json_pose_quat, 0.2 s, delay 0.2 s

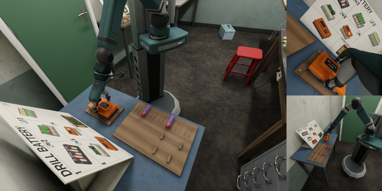R 360 -500 46, -4 -1 -100, 54 -84 -1, 47, tips 15 4 124, 15 89 125, 6 45 62. Base. Camera 825 -463 522, -64 25 -72, 44 90 -8
{"arm": {"position": [0.360, -0.500, 0.046], "rotation": [0.002, 0.960, 0.280, -0.019], "gripper": 0.047, "thumb": [0.015, 0.004, 0.124], "index": [0.015, 0.089, 0.125], "middle": [0.006, 0.045, 0.062]}, "base": [0.000, 0.000, 0.000]}

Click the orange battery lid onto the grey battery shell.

{"arm": {"position": [0.358, -0.500, 0.044], "gripper": 0.032, "thumb": [0.015, 0.024, 0.123], "index": [0.016, 0.069, 0.124]}}
